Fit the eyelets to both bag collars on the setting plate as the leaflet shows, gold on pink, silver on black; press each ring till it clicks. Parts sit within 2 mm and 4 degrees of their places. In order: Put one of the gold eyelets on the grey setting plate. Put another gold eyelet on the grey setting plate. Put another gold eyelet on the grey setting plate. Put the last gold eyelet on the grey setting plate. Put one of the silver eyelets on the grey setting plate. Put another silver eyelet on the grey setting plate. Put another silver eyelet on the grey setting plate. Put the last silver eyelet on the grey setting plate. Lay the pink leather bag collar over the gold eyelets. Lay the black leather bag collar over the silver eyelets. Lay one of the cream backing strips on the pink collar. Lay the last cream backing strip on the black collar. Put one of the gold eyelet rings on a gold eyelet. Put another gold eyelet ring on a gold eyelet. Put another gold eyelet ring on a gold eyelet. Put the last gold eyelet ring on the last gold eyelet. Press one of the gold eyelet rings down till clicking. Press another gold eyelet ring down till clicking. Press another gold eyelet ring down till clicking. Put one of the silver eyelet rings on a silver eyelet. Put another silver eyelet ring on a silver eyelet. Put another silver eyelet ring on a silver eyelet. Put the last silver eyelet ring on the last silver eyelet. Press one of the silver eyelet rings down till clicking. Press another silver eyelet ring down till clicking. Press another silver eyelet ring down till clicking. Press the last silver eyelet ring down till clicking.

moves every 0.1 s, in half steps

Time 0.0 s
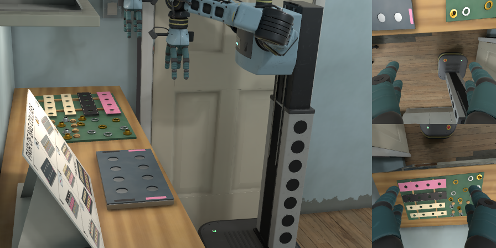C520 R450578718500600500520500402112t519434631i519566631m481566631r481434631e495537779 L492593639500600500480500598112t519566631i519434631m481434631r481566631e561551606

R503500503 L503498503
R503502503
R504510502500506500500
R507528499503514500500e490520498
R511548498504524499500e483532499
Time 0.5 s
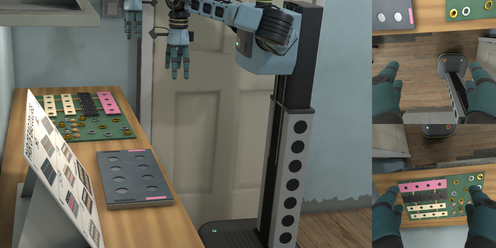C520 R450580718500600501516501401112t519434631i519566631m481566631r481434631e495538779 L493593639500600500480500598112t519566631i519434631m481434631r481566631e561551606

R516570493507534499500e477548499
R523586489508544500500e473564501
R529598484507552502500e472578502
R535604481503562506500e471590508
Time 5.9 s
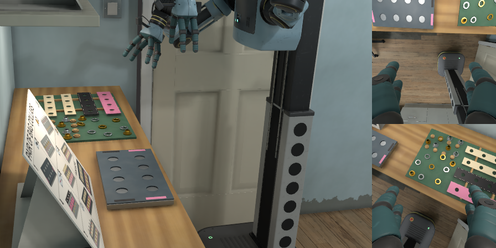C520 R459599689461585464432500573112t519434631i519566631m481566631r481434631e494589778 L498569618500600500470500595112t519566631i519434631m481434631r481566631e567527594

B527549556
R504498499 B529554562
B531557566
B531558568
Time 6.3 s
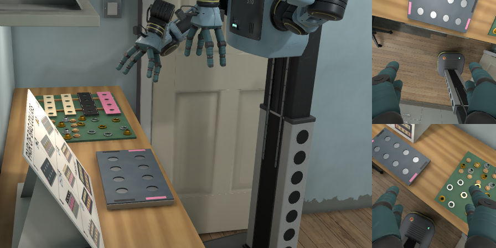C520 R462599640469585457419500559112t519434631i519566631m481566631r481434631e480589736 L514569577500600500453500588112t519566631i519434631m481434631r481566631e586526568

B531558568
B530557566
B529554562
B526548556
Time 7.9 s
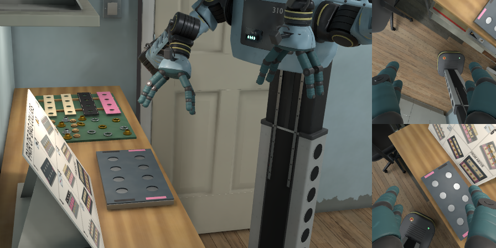C520 R488599565483585450405500532112t519434631i519566631m481566631r481434631e476589656 L556569521500600500428500570112t519566631i519434631m481434631r481566631e631526533

hold
hold
hold
hold
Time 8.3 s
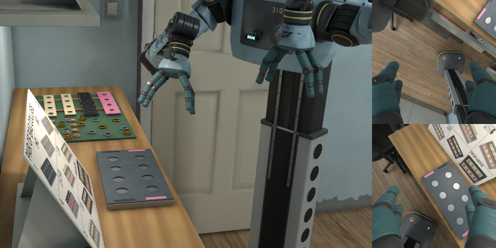C520 R488599565483585450405500532112t519434631i519566631m481566631r481434631e476589656 L556569521500600500428500570112t519566631i519434631m481434631r481566631e631526533

hold
R491498505499504499500
R467498512497510497500e504510510
R434500520495520491500e509520524
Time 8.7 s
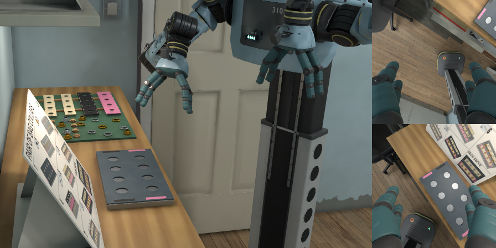C520 R485598566482585450406501535112t519434631i519566631m481566631r481434631e476589657 L556569521500600500428500570112t519566631i519434631m481434631r481566631e631527533

R394506536495532489500e514530539
R356516560495544486500e518536552
R324530593495554486500e523540566
R303546632498564486500e529542577
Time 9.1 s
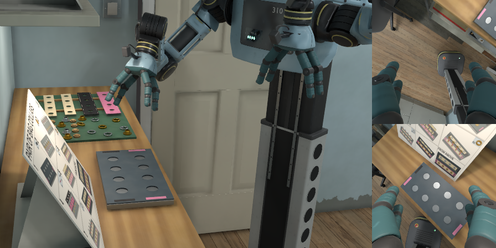C520 R459602576478585452419511557112t519434631i519566631m481566631r481434631e479595665 L556569521500600500428500570112t519566631i519434631m481434631r481566631e631527533

R295560676503570489500e532538587
R299568715509574492500e537532592
R318572747514574495500e539526595
R347566764518570499500e539518592
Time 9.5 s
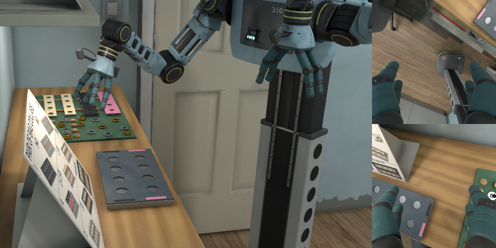C520 R425613613466588467450513586112t519434631i519566631m481566631r481434631e485601681 L556569521500600500428500570112t519566631i519434631m481434631r481566631e631526533

R381556762520564501500e537510583
R414540739521556502500e532504572
R444526700518546502500e524500557
R465514647516532502500e516498540
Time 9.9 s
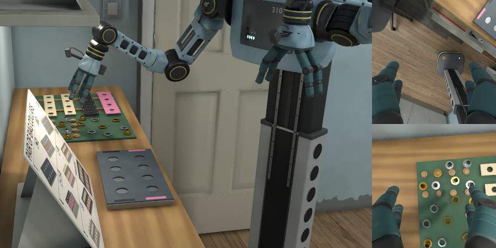C520 R410620652459591488479504598112t519434631i519566631m481566631r481434631e491603695 L556569521500600500428500570112t519566631i519434631m481434631r481566631e631527533

R483506587510520502500
R493502539507510502500
hold
hold
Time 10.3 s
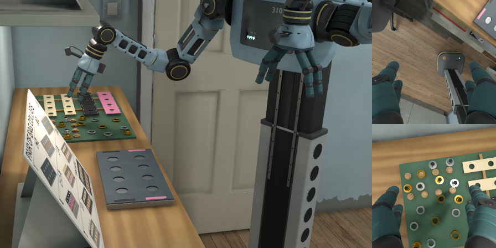C520 R408621660458591493485500599112t519434631i519566631m481566631r481434631e492603698 L556569521500600500428500570112t519566631i519434631m481434631r481566631e631526533

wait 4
R503498500
hold
hold
hold
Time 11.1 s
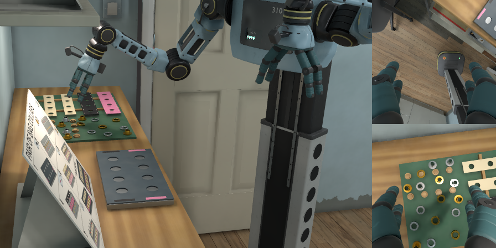C520 R409621660458591494485500599112t519434631i519566631m481566631r481434631e492602698 L556569521500600500428500570112t519566631i519434631m481434631r481566631e631527533

R499512484500496500500t500511500i500489500m500490500r500510500
R494526467500492500500t500512500i500488500m500488500r500512500
R488548440500486500500t500511500i500489500m500489500r500511500
R483562423500484500500t500511499i500490499m500490499r500510499
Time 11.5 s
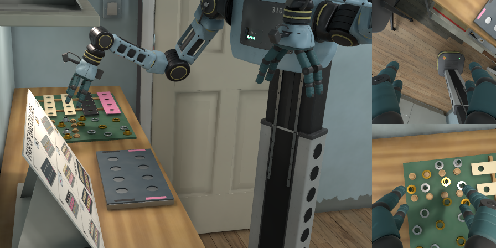C520 R407626653459591492480500598092t519446631i519554631m481554631r481446632e492603696 L556569521500600500428500570112t519566631i519434631m481434631r481566631e631526533

R480574409500480500500t500511500i500489500m500489500r500511500
R480574406499480501500t500511500i500489500m500489500r500511500
R483564417499482501500t500512500i500488500m500488500r500512500
R488550435499484501500t500512500i500489500m500489500r500511500
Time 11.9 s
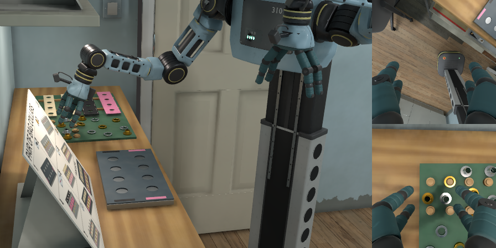C520 R403639638461591488470500595064t519461631i519542631m481542631r481458631e489603687 L556569521500600500428500570112t519566631i519434631m481434631r481566631e631527533

R494530462t500512500i500489500m500489500r500511500
Rt500511500i500488500m500488500r500512500
Rt500505500i500490500m500489500r500511500
Rt500504500i500495500m500495500r500505500
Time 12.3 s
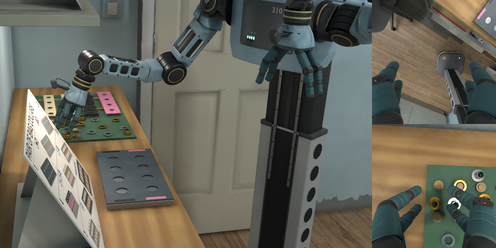C520 R403642634461591486467500594041t519472631i519529631m481529631r481471631e488603684 L556569521500600500428500570112t519566631i519434631m481434631r481566631e631527533

Rt500503499i500496499m500496499r500504499
Rt500511497i500486496m500487496r500513496
R499506501t500505500i500494500m500494500r500506500
R497518503t500503501i500496501
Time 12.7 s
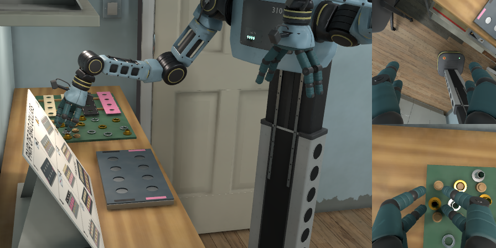C520 R403642634461591486467500594025t519479630i519521630m481521630r481479630e488603684 L556569521500600500428500570112t519566631i519434631m481434631r481566631e631527533

R497528503t500502501i500498501m500498501r500502501
R500532503t500504501i500496501m500496501r500504501
R501530501t500505500i500495500
R503522500t500505500i500495500m500495500r500505500
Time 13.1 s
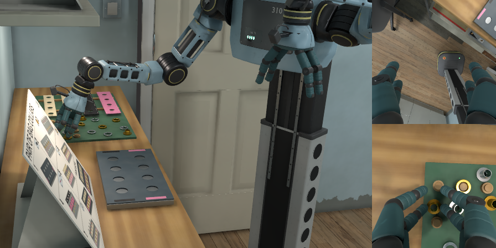C520 R402648634461591486467500594018t519483631i519518631m481518631r481482631e488603683 L556569521500600500428500570112t519566631i519434631m481434631r481566631e631527533

R503512500t500505500i500495500m500495500r500505500
Rt500505500i500495500m500494500r500506500
R501502501t500505500i500495500m500495500r500505500
Rt500505500i500495500m500500499r500500499
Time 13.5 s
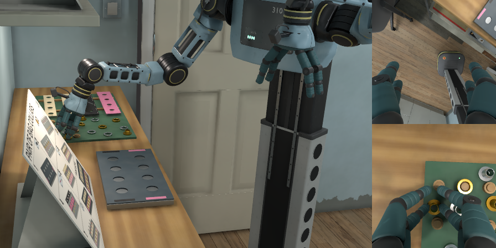C520 R402648634460591486467500594007t519489631i519512631m481516632r481485632e489604683 L556569521500600500428500570112t519566631i519434631m481434631r481566631e631527533

R504490499t500505500i500495500m500500499r500500499
R510468496500498500500t500505500i500495500e497496508
R533452480499490501500t500505500i500495500
R571452458499480501500t500502499i500498499m500497499r500503499
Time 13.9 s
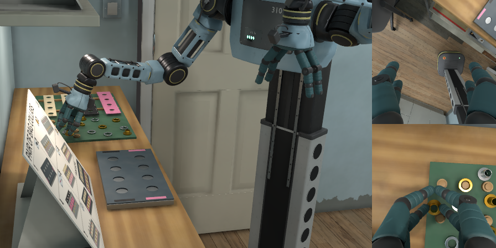C520 R405643632461591485464500593000t519494632i519508632m481516631r481484631e489604684 L556569521500600500428500570112t519566631i519434631m481434631r481566631e631526533

R604464438500470500500t500504497i500493496m500491497r500509497
R626478424500466500500t500502498i500496497m500494498r500506498
R634490415501462499500i500496498e542520504
R636498414500462497500e540518501
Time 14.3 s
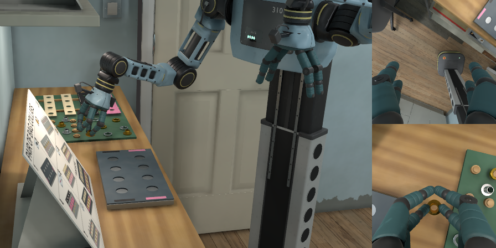C520 R427640619464590477446499584000t519494630i519507630m481515631r481485631e496607686 L556569521500600500428500570112t519566631i519434631m481434631r481566631e631526533

R637500415500460497500e535516497
R637500415499460499500e534516490
R637500415499462499500e532514484
R634500418499462499500
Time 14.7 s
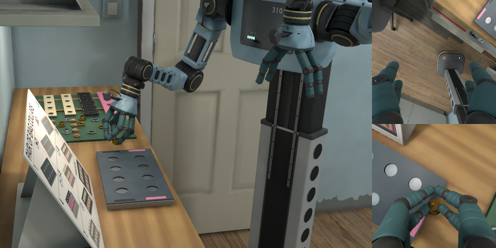C520 R450640604470591470428499570000t519494630i519507630m481515631r481485631e502610685 L556569521500600500428500570112t519566631i519434631m481434631r481566631e631526533

R618502428499466499500
R594502442499472499500
R565502461499482499500
hold
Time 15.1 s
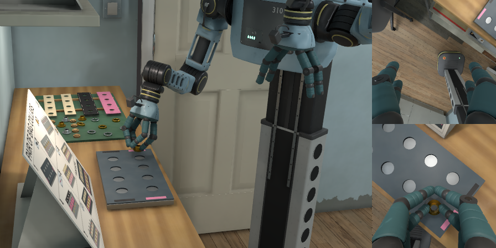C520 R466640594475591466419499558000t519494630i519507630m481515631r481485631e506611682 L556569521500600500428500570112t519566631i519434631m481434631r481566631e631526533

R513500493
hold
hold
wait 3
R498500504
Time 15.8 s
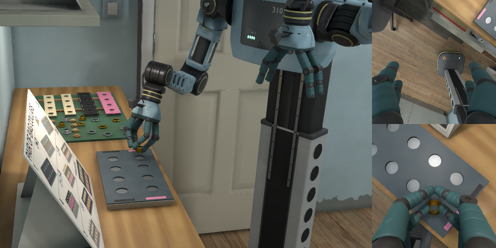C520 R466640593476591465418500557000t519494630i519507630m481515631r481485631e507612681 L556569521500600500428500570112t519566631i519434631m481434631r481566631e631526533

Rt500501500i500497499
hold
hold
R500508503t500502499
R500518503
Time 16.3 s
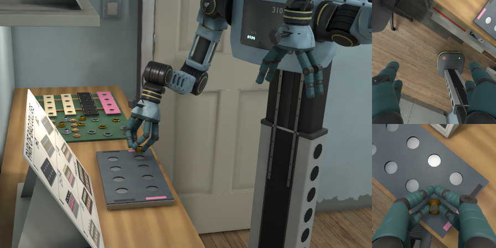C520 R466641594476591465418500557000t519494631i519507630m481515631r481485631e507612681 L556569521500600500428500570112t519566631i519434631m481434631r481566631e631526533

R500526503
R501526504
R501522504
R500516503
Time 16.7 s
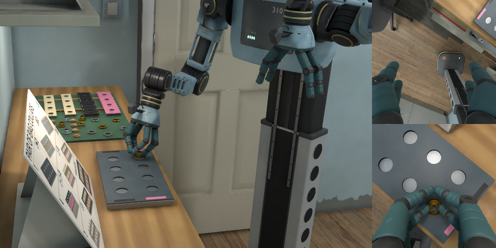C520 R466645594476591465418500557000t519494630i519507630m481515631r481485631e508612682 L556569521500600500428500570112t519566631i519434631m481434631r481566631e631526533

R501510501
hold
hold
hold
